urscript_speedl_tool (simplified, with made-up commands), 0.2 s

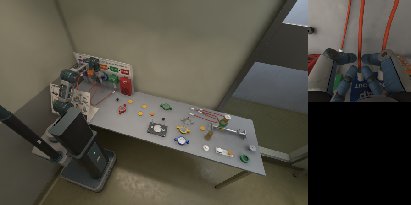R -515 1006 1173, 3 100 7, -42 -5 90, 22, tips 0 -22 156, 19 0 156, 0 19 154, -19 0 155. Base. Camera 1183, 5 75 67, 100 -6 0

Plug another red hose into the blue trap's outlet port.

speedl(in_tool([0.011, -0.015, -0.044, 0.00, 0.00, 0.00]), a=5)
rq_move(179)
set_thumb([0.000, -0.009, -0.001])
set_index([0.012, 0.000, 0.000])
set_middle([0.000, 0.011, 0.001])
set_ring([-0.011, 0.000, 0.000])
set_base([0.000, 0.000, 0.00])
